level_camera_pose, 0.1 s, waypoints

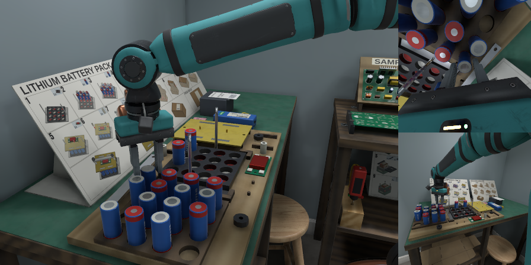R -113 328 593, 0 100 0, -90 0 -44, 38. Camera 1217, 0 38 92, 100 1 0
R472582398500600500410500456038

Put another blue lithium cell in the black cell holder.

R472582398500600500410500456024
